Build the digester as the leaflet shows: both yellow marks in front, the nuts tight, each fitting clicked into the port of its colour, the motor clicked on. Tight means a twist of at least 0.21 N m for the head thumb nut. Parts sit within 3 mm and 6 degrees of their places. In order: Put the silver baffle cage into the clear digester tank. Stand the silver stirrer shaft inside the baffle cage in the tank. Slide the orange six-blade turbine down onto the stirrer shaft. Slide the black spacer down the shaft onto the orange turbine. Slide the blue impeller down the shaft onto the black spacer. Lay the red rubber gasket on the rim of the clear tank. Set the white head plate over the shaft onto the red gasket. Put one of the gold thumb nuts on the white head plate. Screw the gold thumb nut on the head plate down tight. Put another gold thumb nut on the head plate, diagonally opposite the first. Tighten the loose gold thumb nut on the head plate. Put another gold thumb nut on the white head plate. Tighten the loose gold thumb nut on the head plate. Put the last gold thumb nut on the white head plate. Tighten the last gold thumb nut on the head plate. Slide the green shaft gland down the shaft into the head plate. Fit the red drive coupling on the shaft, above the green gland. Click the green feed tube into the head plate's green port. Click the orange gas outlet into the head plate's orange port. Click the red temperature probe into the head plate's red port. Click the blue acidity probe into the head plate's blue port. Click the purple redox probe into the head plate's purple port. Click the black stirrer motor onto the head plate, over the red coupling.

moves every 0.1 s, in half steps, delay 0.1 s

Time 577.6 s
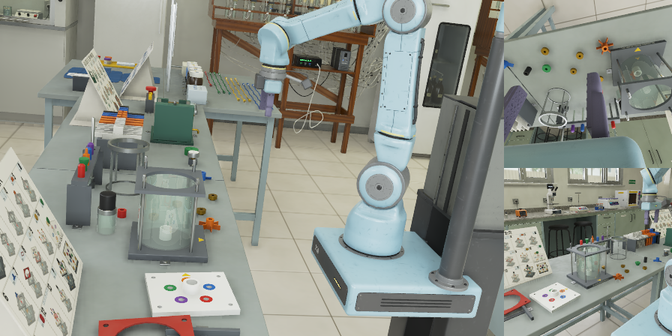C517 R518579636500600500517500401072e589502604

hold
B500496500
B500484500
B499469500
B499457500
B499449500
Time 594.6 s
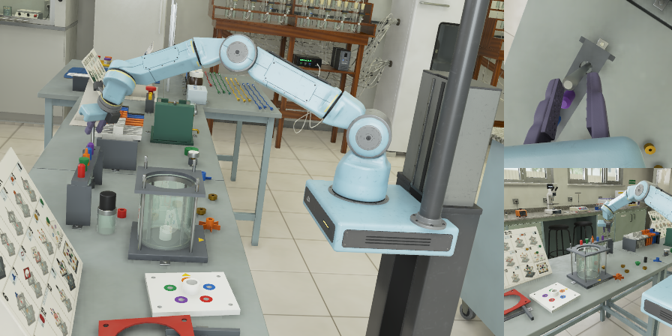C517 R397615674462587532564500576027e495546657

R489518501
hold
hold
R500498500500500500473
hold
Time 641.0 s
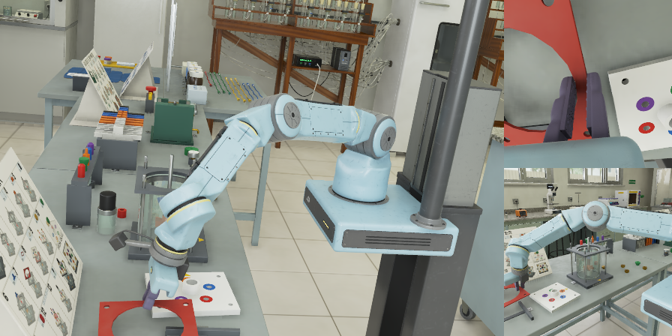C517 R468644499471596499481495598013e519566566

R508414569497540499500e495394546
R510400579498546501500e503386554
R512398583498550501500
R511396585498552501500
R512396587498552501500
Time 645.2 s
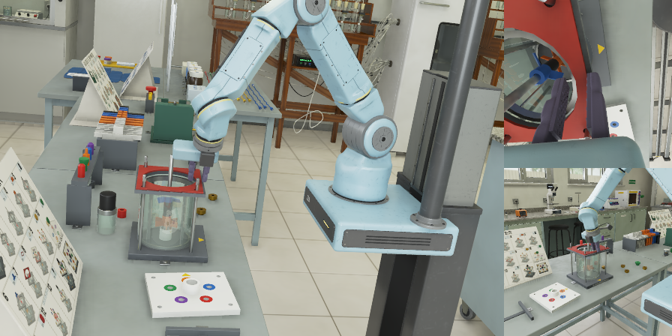C517 R482614592493595530599503515021e530505610

hold
hold
R502498499
R504488500
R506476499
R505464491500498500500
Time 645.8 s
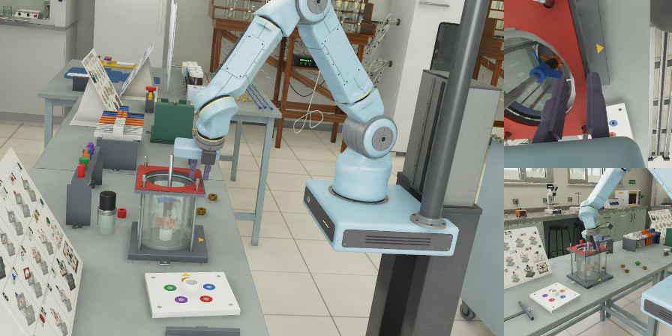C517 R483612592492595530599503515021e531504611

R503458474497494499530
R506456442497488499500
R511464414497480497500
R510486394494474496500
R510512389494472496500
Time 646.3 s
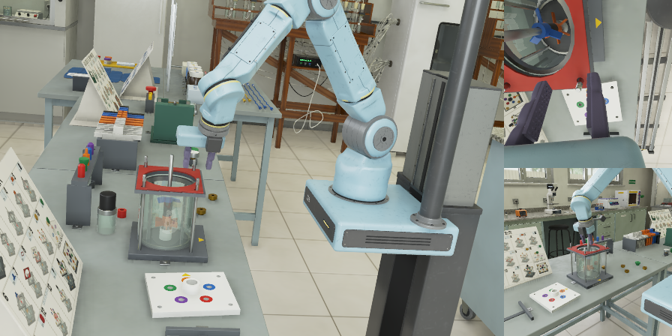C517 R485602577490596526596503526048e535501610

R509544396494472496500
R510570407493472494500
R507588420493472494500
R505594429494474496500
R506596438496478495500
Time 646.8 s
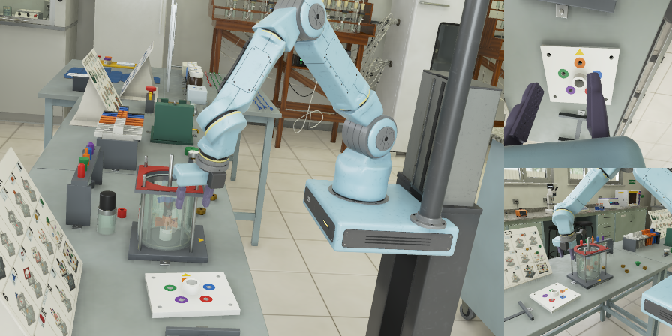C517 R487618551489598518586501551051e528513596

R507590448496482495500
R505568467497486497500
R501544484497492499500
R498520496
R500508500
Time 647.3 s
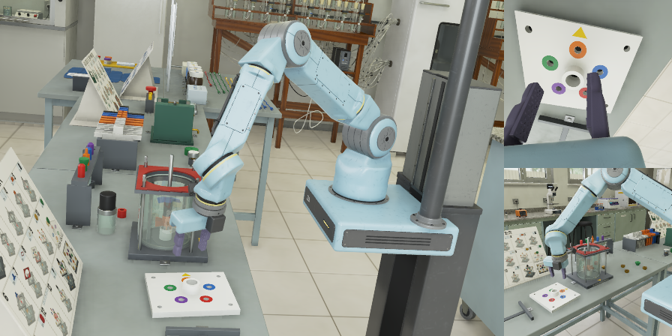C517 R488637541490598514579500562051e521528586

hold
hold
R502512490
R506526480
R511542466
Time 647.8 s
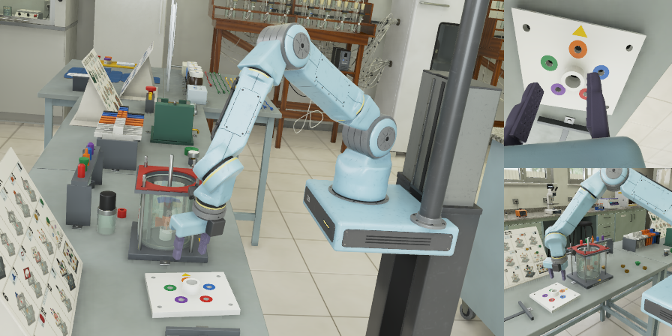C517 R488639540489598514579500561051e521530585

R511550462498500501500
R509552472
R500546487
R496532495
R494520496
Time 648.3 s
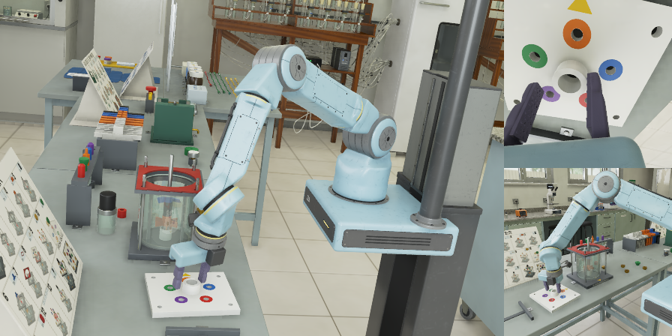C517 R490652533489599513579500561051e520540577

hold
R498502501
R498500501500500500474
hold
hold
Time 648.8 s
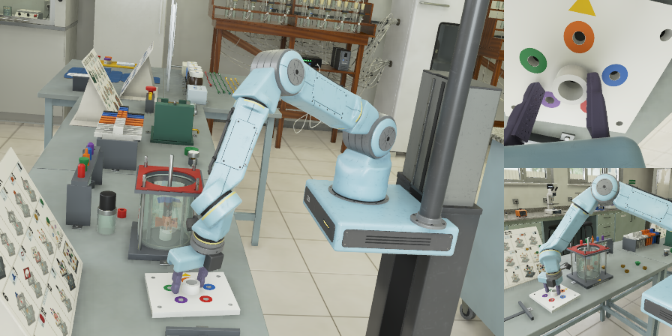C517 R489653533490599513579500561046e519543576

hold
hold
hold
R500498500
R499488498500500500490
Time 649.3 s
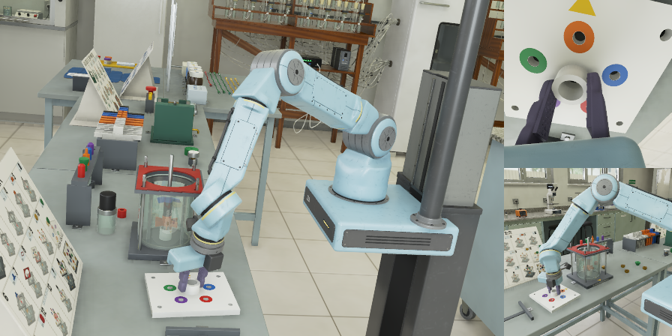C517 R489653533490599513579500561033e519543576

R499474498
R499462498
R500460500
R500472500
hold
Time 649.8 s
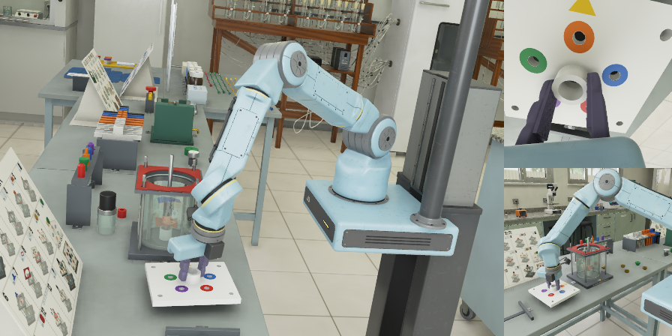C517 R489646533490599513579500561033e520539578

hold
hold
R500482500499504503500
R501460502499508503500
R502428504500516500500
R499402507500524500500
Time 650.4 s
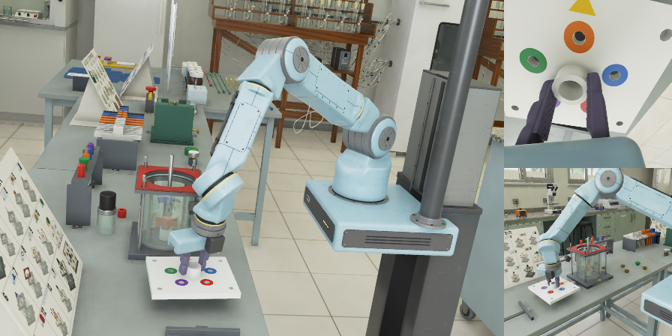C517 R489642533489598514581501559033e521535579

R494386511498530501500
R492380521500536500500
R487384533500544500500
R480386542500552500500
R473396556500560500500
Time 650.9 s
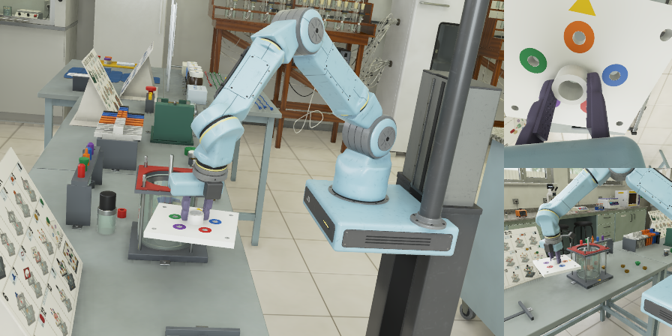C517 R487613538494599516595500531033e528519588

R468410570500566500500
R460428585500572500500
R454444596500578500500
R451466604500578500500
R452484606500578500500
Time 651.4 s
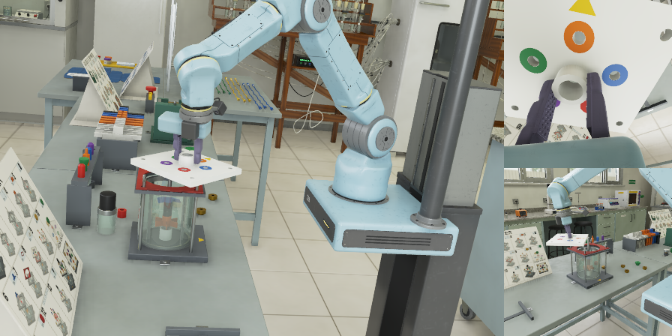C517 R478591558506599516594500467033e531508601

R452500602502572499500
R456508591502564499500
R468510568501548502500
R480506542501528502500
R492502517500512500500
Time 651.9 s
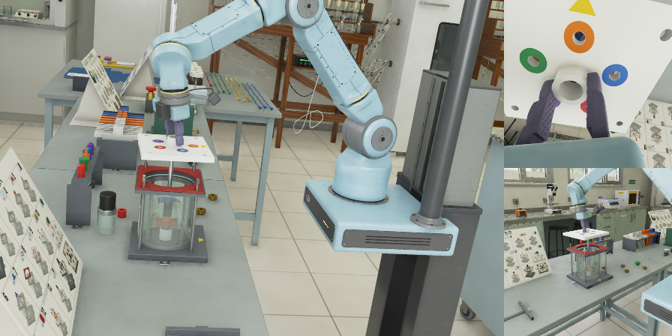C517 R467591584515599509556499417033e527507612

R498500505
hold
R500496500503500501500
hold
hold
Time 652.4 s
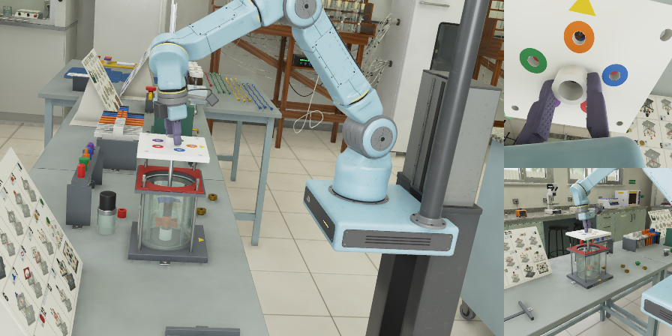C517 R466592586515599509552500414033e526507613

R500512500
R500528500
R500538500
R500538500
R500530500
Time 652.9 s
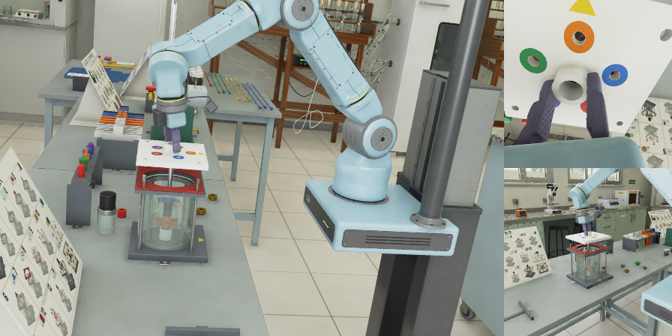C517 R466598586515598509552500414033e524509612

R500520500
R501512502
R500508500
R500504500
hold
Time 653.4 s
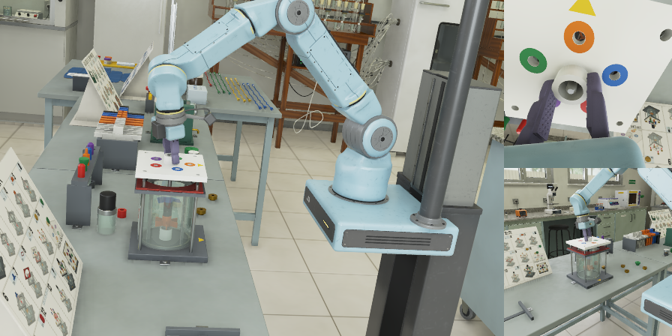C517 R466604586515598509552500414033e522511611

hold
hold
R500510500
R500524500
R500526500
R500518500
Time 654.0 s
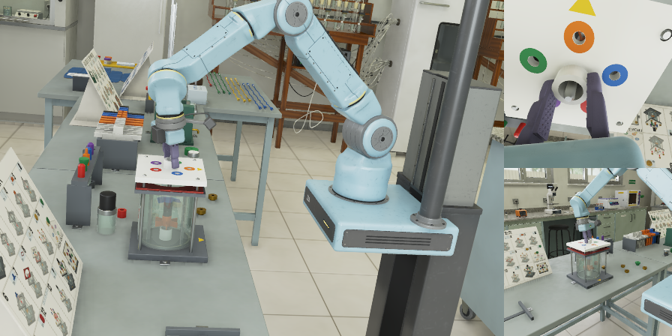C517 R466607586515598509552500414033e521512610

hold
R500500500
hold
hold
R500500500500500500510
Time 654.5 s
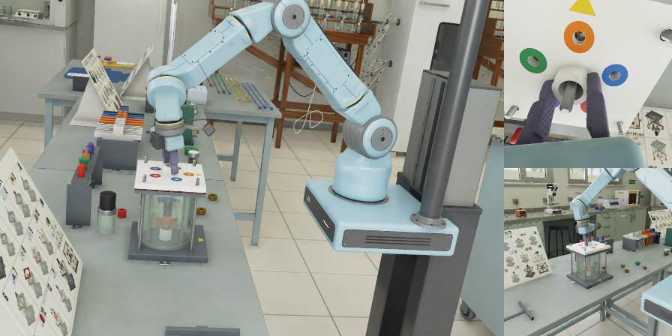C517 R466610586515598509552500414033e520513610

R500500500500500500509
hold
hold
R502494499
R504484498
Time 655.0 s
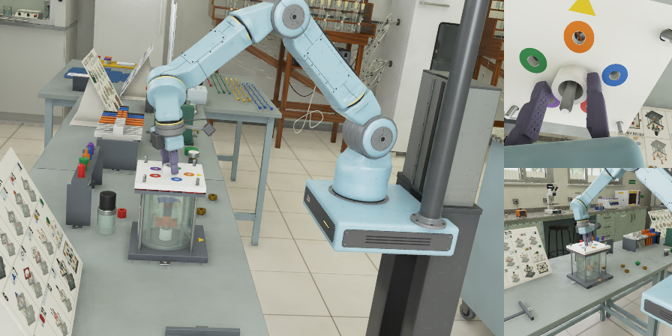C517 R466610586515598508552499414042e520513610

R503460497
R501432497
R499424503500498500500
R501440511500494500500
R501470530499488503500
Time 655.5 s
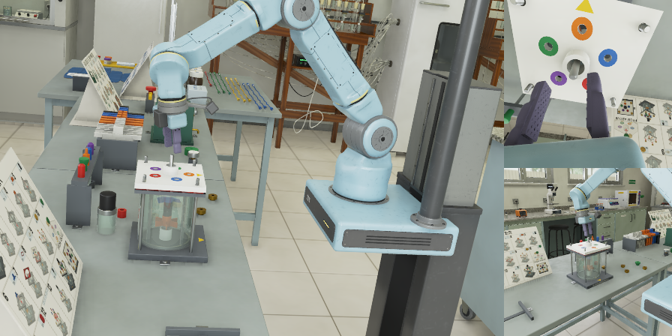C517 R466595586515599509553500415042e525508612

R502500561497480503500
R504524589497474503500
R503540607495470504500
R505548610494470505500
R504550613495470504500
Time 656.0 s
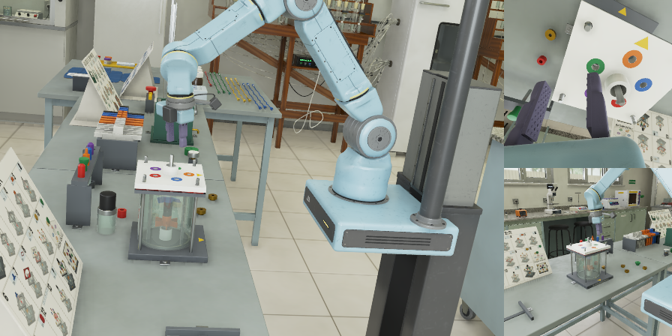C517 R467599607509599508570499429042e528503622

R502554609495470504500
R503558607495470504500
R504562604495470504500
R505570601495470503500
R504580593493470503500
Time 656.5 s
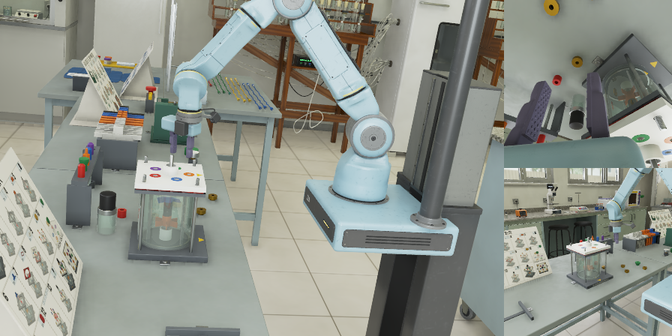C517 R468615637503600505588500452042e524504639

R503590582493472503500
R502596565495476503500
R502602547496482502500
R502588528498486501500
R500564513499492503500
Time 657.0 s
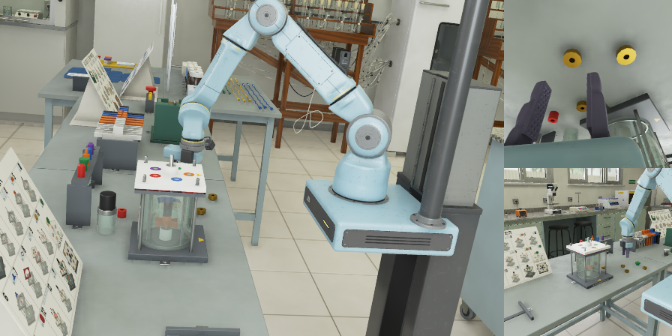C517 R470642655501600500596499473042e512518657

R500534504499496503500
R501514502
hold
hold
R492508488500510500500
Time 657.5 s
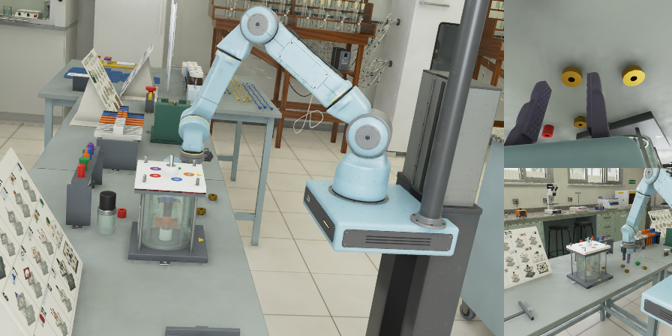C517 R469648656500600500597500476042e507524659

R484518481500520500500
R482530480500518500500
R484536485500514500500
R490532493
R493522499
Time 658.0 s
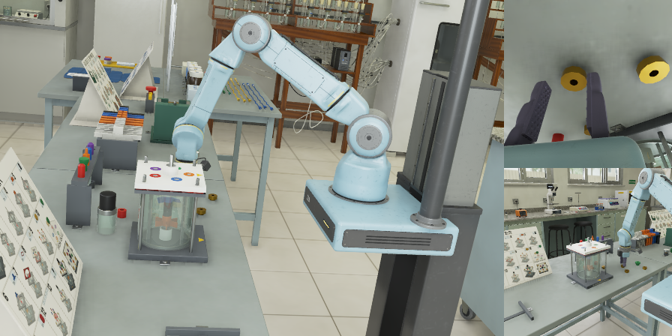C517 R466655652500600499593500464042e503530655

hold
R498502501
R500500500501500502475
hold
hold
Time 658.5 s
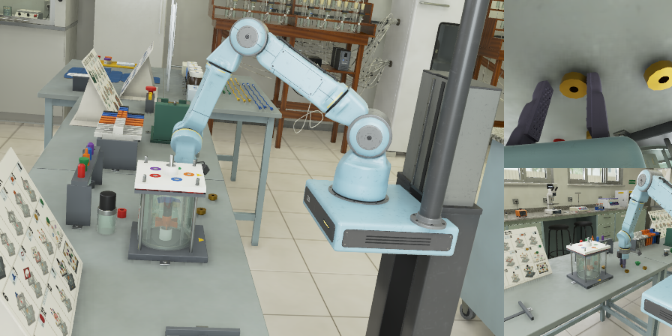C517 R465657653499600500593501463036e501532655

hold
hold
hold
R500498500
R498486501
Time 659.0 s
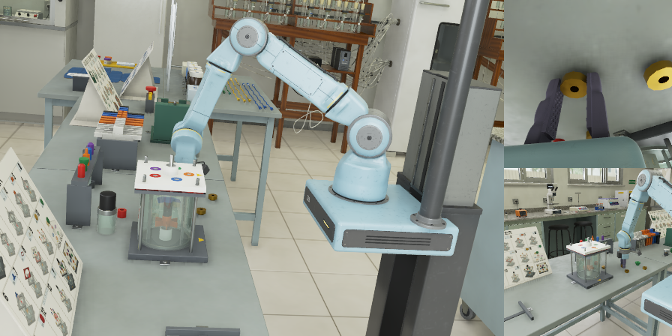C517 R465657653499600500593501463026e501532655

R498474501
R500466500
R500466500
R500478500
hold
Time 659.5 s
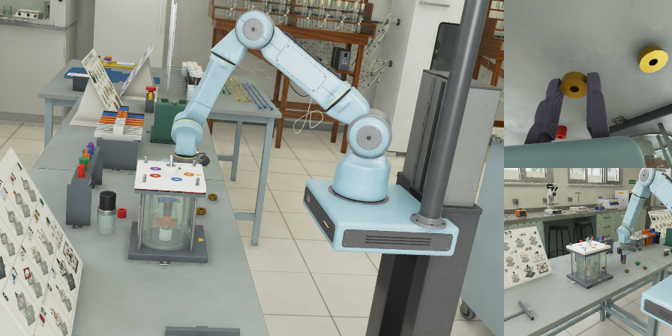C517 R465650653499600500593501463026e504527655

hold
hold
hold
R500484500500496500500
R499462498500488500500
R496432491500472500500
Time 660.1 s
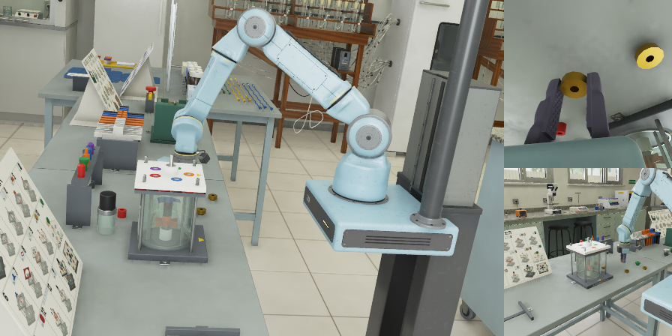C517 R465647653499600500594501466026e506526655

R493410479499456498500
R486400465499440498500
R479400450500428500500
R473410437500420500500
R470424430500418500500
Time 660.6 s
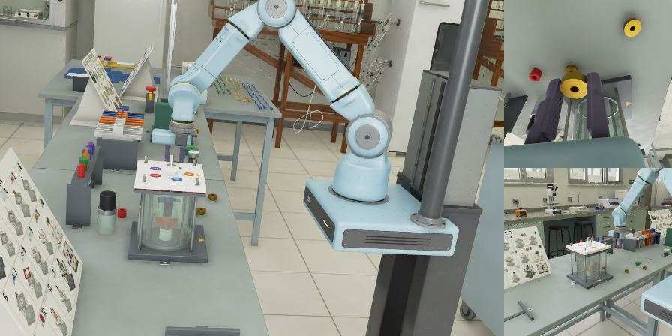C517 R461622643499600500598501518026e516513656

R468438427500418500500
R466446423500418500500
R467450420500416500500
R467456420499416498500
R466462423499416498500
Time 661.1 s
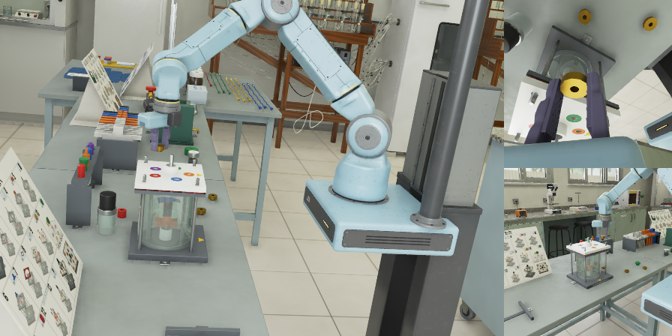C517 R452606623499600499556501583026e517512652

R470470430500422500500
R478488448500440500500
R487504468500462500500
R494508487500482500500
hold
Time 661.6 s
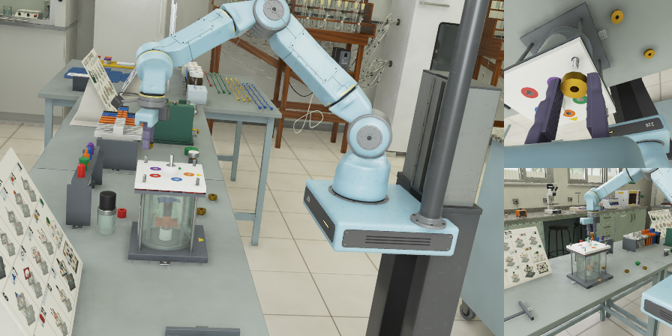C517 R446602609500600499504501600026e511517647

hold
hold
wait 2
R500510500498500501500
R498518501
R498522501
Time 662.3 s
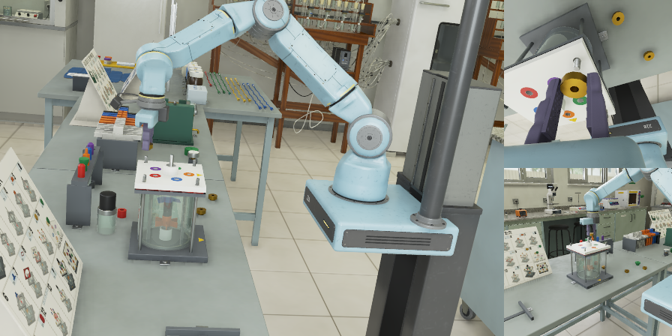C517 R446602609500600499503501600026e510518647

R500518500
R500514500
R500508500
R500504500
hold
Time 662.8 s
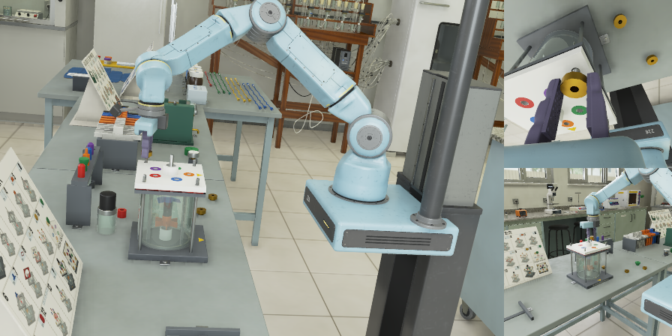C517 R446607609500600499503501600026e509520648

hold
R500506500
R500512500
R499512498
R499508498
